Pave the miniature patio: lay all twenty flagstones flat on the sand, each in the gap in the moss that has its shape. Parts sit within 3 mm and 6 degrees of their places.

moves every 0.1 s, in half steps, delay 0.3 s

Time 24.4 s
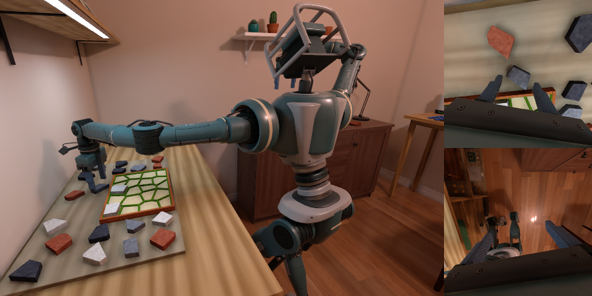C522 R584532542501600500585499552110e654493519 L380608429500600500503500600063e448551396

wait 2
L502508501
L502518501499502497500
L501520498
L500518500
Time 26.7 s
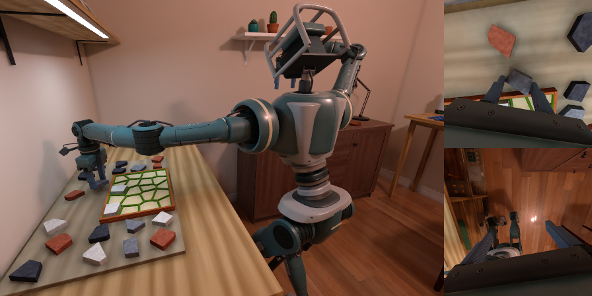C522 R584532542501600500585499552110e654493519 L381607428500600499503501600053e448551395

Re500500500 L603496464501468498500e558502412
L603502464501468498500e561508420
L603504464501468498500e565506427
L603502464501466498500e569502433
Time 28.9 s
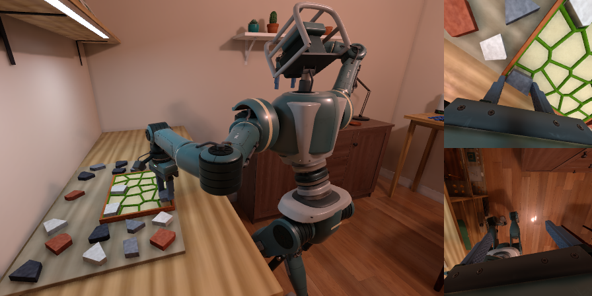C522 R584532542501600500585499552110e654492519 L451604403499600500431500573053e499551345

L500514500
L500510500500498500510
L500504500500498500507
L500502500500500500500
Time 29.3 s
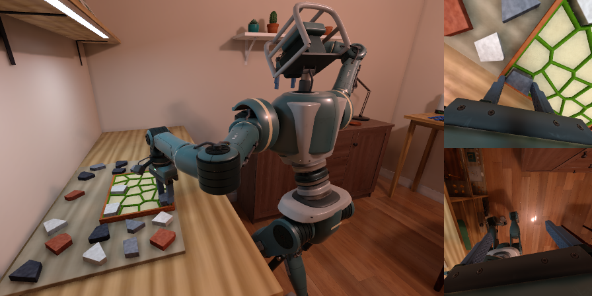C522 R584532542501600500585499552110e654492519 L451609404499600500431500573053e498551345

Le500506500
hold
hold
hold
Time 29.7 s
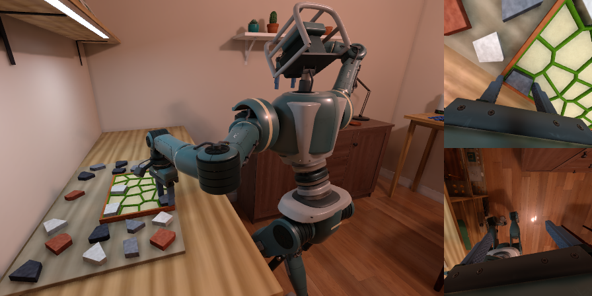C522 R584532542501600500585499552110e654492519 L451610404499600500431500572060e498551345

hold
L500486500
L498472499
L490468492500506500500
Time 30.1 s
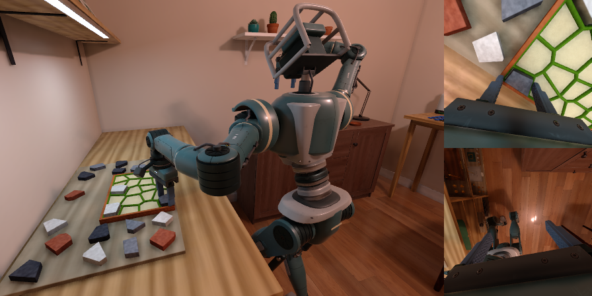C522 R584532542501600500585499552110e654493518 L451610404499600500431500573060e498552345

L477472481500516500497
L453482465500528500500e492504504
L430494453500540500500e484504505
L416502442500548500500e476500509
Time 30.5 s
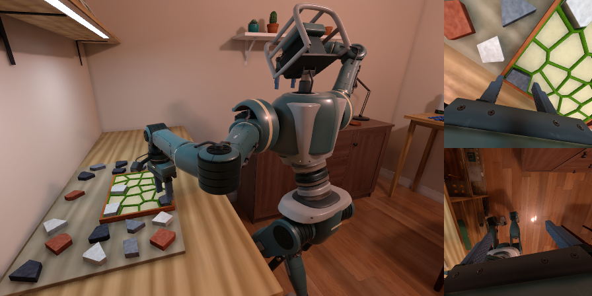C522 R584532542501600500585499552110e654493518 L450605403499600500432499574060e498551345

L413502439500552500500e468498512
L413500439499552502500e466496514
L409500437499552502500e461496516
L409500437499552502500e454498522
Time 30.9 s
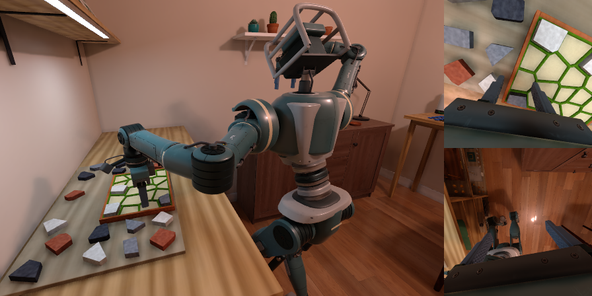C522 R584532542501600500585499552110e654493519 L436603393500600500455500590057e495551346

L411500438499552502500e451496526
L411500438499552502500e449498531
L411502438499552502500e440500539
L414510441499550502500
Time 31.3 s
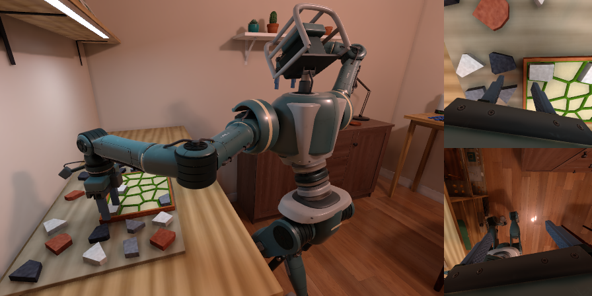C522 R584532542501600500585499553110e654493518 L415603378501600500498500600057e486551350

L419520445499546504500
L440524458499534504500
L464522475497520501500
L483514488497510501500
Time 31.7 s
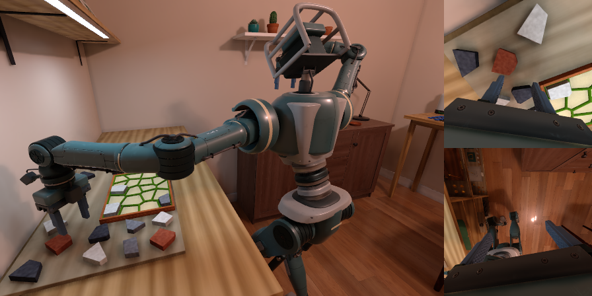C522 R584532542501600500585499552110e654493519 L397604364501600500535499594057e473550359

L492508497
L498504499
hold
hold
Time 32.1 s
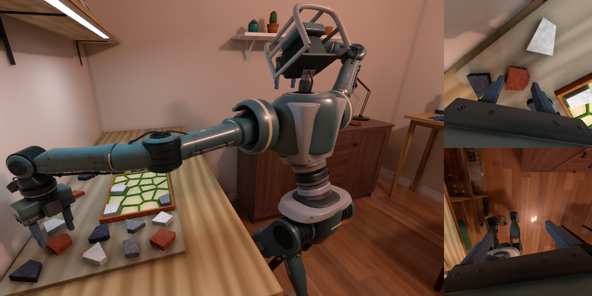C522 R584532542501600500585499552110e654493518 L390608360500600500548500588057e465550367

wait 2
L502508501
L506516500500498500500
L504518499
L503518499500500500492
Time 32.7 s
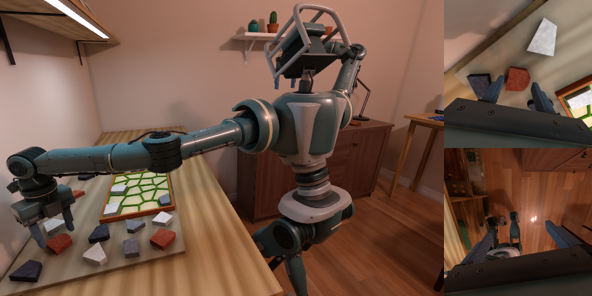C522 R584532542501600500585499552110e654493518 L390609360500600499548500588057e465551367

hold
L500504500
L500500500500500500492
hold
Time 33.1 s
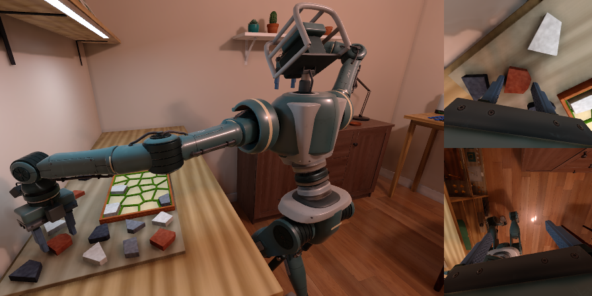C522 R584532542501600500585499552110e654493518 L391612360500600499547501588057e465551366

hold
L499496502
L500484500500500500492
L502468501500498500500
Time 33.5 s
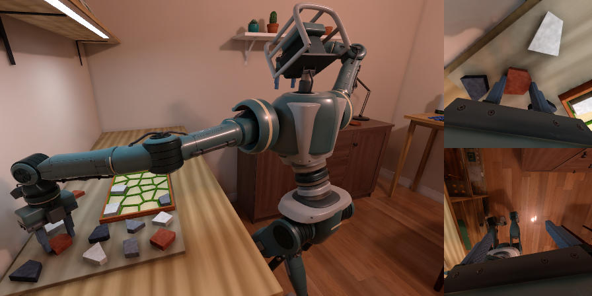C522 R584532542501600500585499552110e654493518 L391613360500600499547501588048e465551366

L510458508500494500500
L523456519500490500500e526498473
L545466536500480500500e543502462
L563480551500468500500e553502455
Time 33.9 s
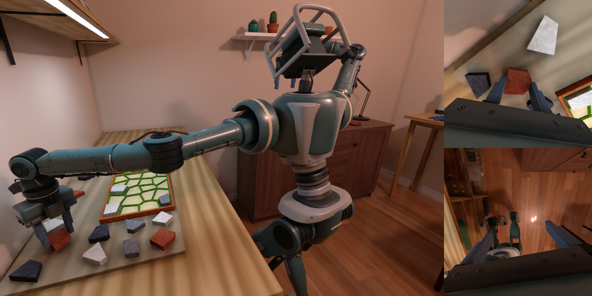C522 R584532542501600500585499552110e654493518 L391609360500600499547501588047e466550366

L576492562501464498500e559504459
L580498568503462499500e553504463
L582500568503460499500e548506470
L582502568501460498500
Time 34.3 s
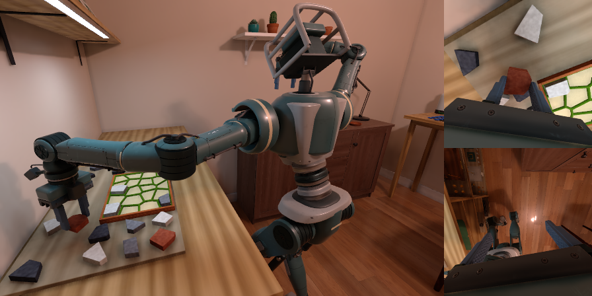C522 R584532542501600500585499552110e654493518 L402602369499600498529502596047e474550358

L582502568501460498500
L583500566503460497500e533504484
L578500563503462497500e528506486
L571502558501464498500e517504493
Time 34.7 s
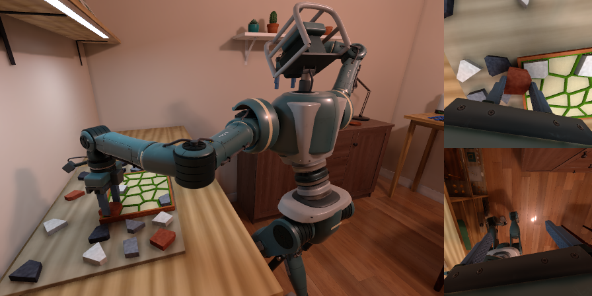C522 R584532542501600500585499552110e654492519 L419602384499600499500501600047e485551351

L552508545501474498500
L533514528501484498500
L514514513
L505508504
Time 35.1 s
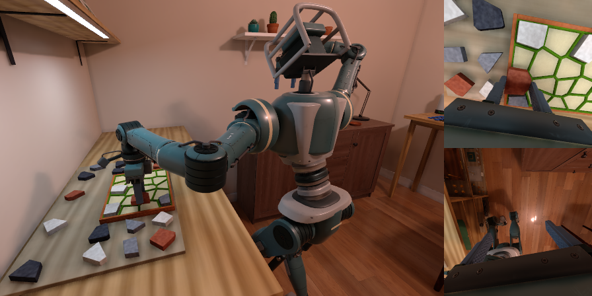C522 R584532542501600500585499553110e654493518 L435602397499600499473501596047e491551348

hold
L500500500
hold
hold
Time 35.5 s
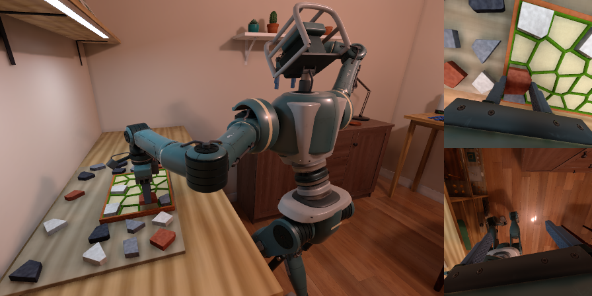C522 R584532542501600500585499552110e654492519 L438604399500600499469500595047e492551347

hold
L500508500
L500516500
L498520499
L500520500
L500516500
L500510500500500500510
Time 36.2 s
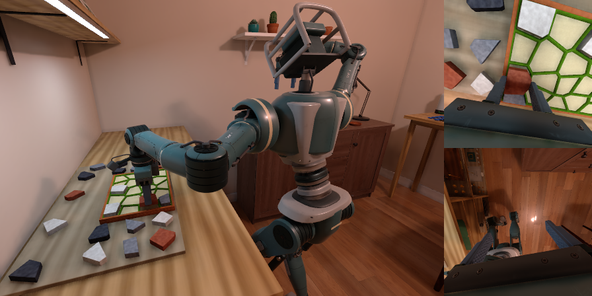C522 R584532542501600500585499552110e654492519 L438606399500600499469500595047e492551347

L500504500500500500507
hold
hold
hold
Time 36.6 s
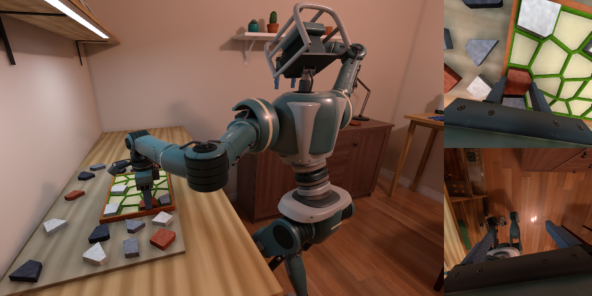C522 R584532542501600500585499552110e654492519 L438610399500600499469501595048e492551348

hold
L500486500e503508499
L499472497
L498468489500508500500
L496472475500518500492
L490484450500532500500
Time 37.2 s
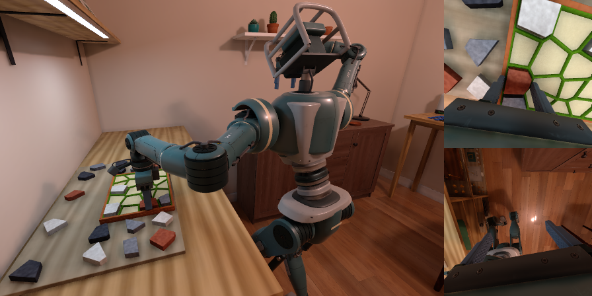C522 R584532542501600500585499553110e654492519 L438609399500600499469500595054e492552348

L485496427500544500500
L484510418500550500500e534504488
Re498504499 L484520423500550500500e529510491
L488524441500538500500
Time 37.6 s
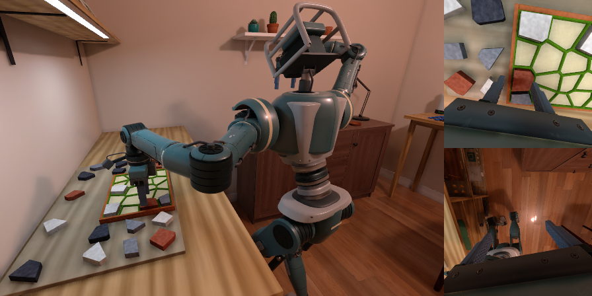C522 R584532542501600500585499552110e654492519 L436603393500600499482500598054e495551346

L493522466499524502500
L497516484499512502500
L499508496
hold
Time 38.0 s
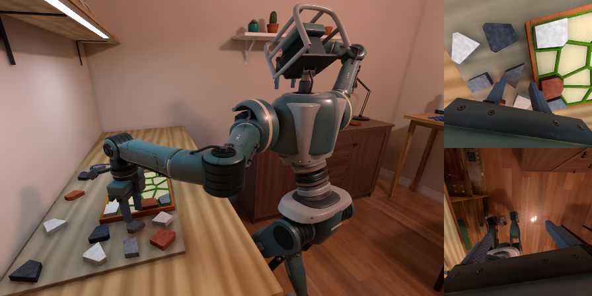C522 R584532542501600500585499553110e654493518 L433606377500600500516500599046e501552344

hold
hold
hold
hold
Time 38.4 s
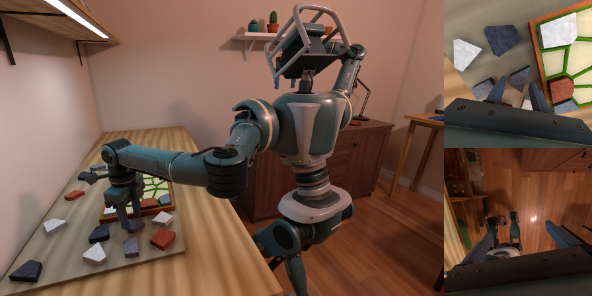C522 R584532542501600500585499552110e654493519 L433609375500600500521501598046e502552344

L501506498
L501514498
L501518498
L500518500498500499492
L500512500
L500504500500500500492
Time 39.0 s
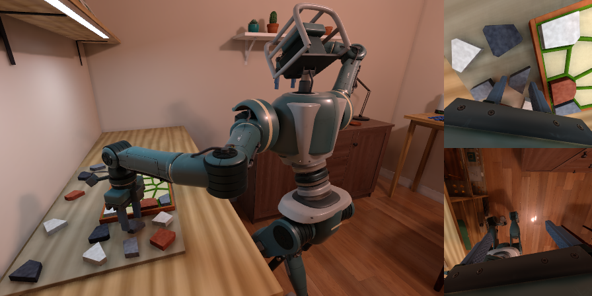C522 R584532542501600500585499552110e654493519 L433610375500600500521501598046e502553344

L500500500500500500492
hold
hold
L500496500500500500492
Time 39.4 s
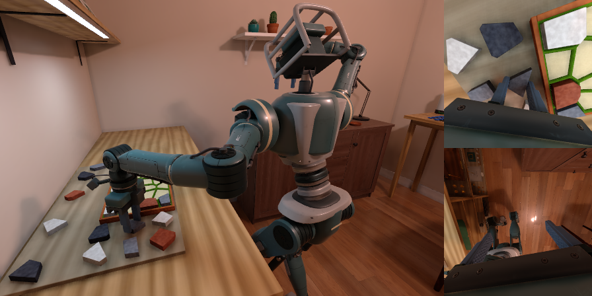C522 R584532542501600500585499552110e654493519 L433613375500600499521501598036e501553344

L500482500
L499468502
L502460513500508500500e496496501
L506458532500518500500e490498503
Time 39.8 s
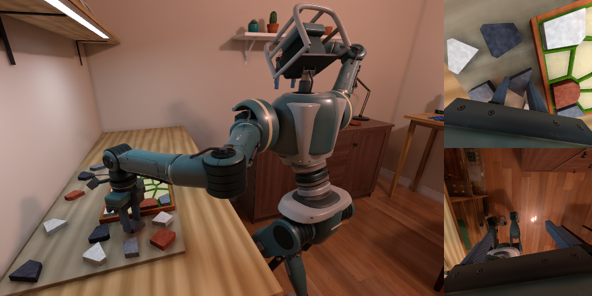C522 R584532542501600500585499552110e654493519 L433612375500600499521501598036e501553344

L510468563500534500500e479494506
L513480591501548498500e459496514
L516492609501556498500e447498518
L517498616502560501500e441498524
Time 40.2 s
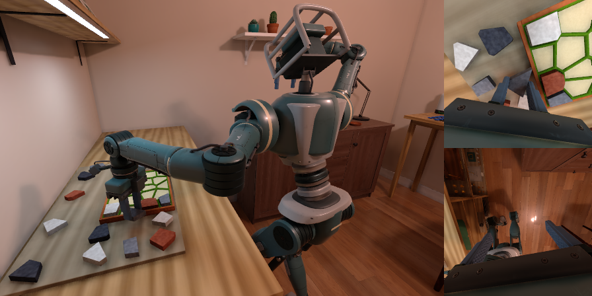C522 R584532542501600500585499553110e654493518 L434603380499600499530501595036e500552345

L519500618502564501500e429500535
L517498616501562498500e422498543
L517500611501558498500e422500549
L514500600500554500500
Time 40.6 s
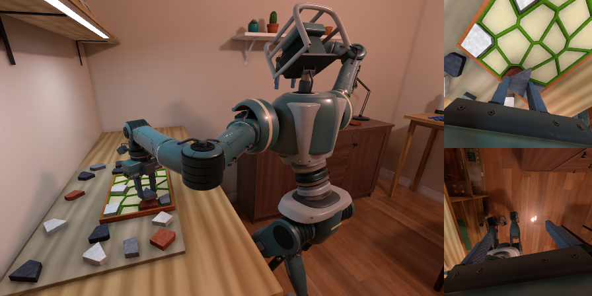C522 R584532542501600500585499552110e654493519 L437602404500600499568501573036e490551348

L510506571502540501500
L506512544502524501500
L504512520
L501508504500502500500
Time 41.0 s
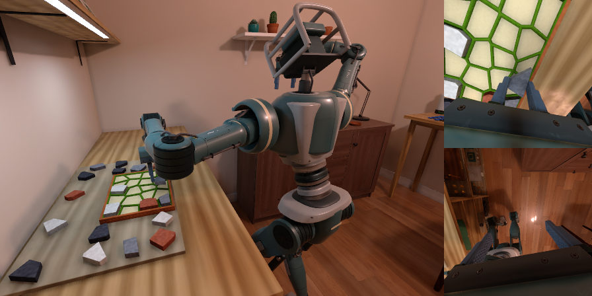C522 R584532542501600500585499552110e654493519 L440602425500600498591501542036e473550359

hold
L500500500
hold
hold
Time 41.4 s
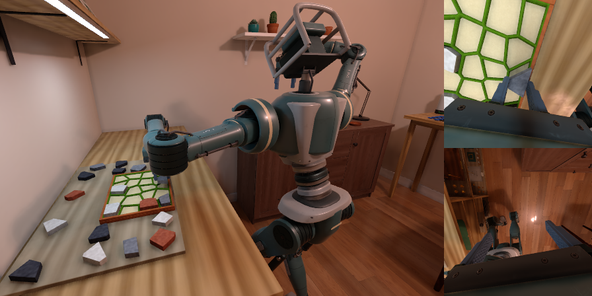C522 R584532542501600500585499552110e654493519 L441604431500600499595500531036e469550362

hold
L497508501
L497518503
L497522503
L499520502
L500516500
